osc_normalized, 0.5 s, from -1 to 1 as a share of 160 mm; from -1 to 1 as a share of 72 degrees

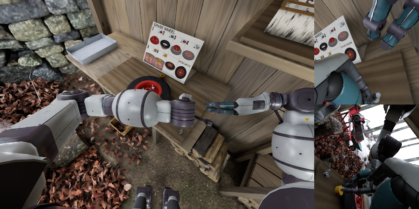R 450 -260 1051, 52 51 -69, -43 85 30, 119, tips 21 -14 152, 30 130 154, 6 130 155. L 458 -107 959, 10 -2 -99, -98 17 -10, 0, tips 21 -49 153, 24 -68 155, 9 -54 82. Base. Head 5 56. Camera 111 5 1528, 56 5 -83, 9 -100 0

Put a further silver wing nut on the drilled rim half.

[0.000, 0.000, 0.000, 0.000, 0.000, 0.000, -1.00, 0.000, 0.000, 0.000, 0.000, 0.000, 0.000, 0.000, 0.000, 0.000, 0.307, 0.350, 0.079, 0.013, 0.005, -0.438, 1.00, 0.000, 0.000, 0.000, 0.000, 0.000, 0.000, 0.000, -0.007, -0.014, 0.000, 0.000, 0.000, 0.000, 0.000]
